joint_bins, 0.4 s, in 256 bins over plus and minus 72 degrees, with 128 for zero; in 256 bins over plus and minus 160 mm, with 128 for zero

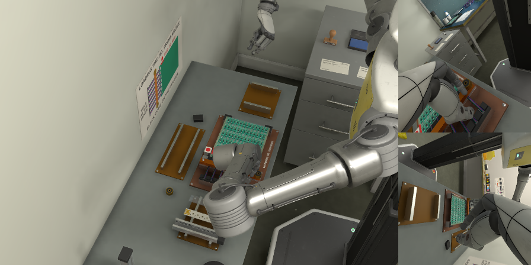R joints 31 87 -45 96 142 -68 -147, 513 -426 211, 48 43 -76, -67 74 0, 3, tips 16 37 135, 17 65 136, 7 47 80, -11 43 71. L joints 66 49 -100 121 86 -34 -42, 406 72 69, -1 0 -100, 46 89 0, 17, tips 14 -26 134, 17 -71 134, 7 -47 80, -11 -43 71. Torso joints 821. Base. Camera 318 1043 1465, 17 -62 -77, -96 -28 1

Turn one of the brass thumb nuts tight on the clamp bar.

128 128 128 128 128 128 128 8 128 128 128 128 128 128 128 128 128 128 128 128 108 129 137 137 77 123 183 48 128 128 128 128 125 129 128 128 128 128 128 128 128 128 128 128
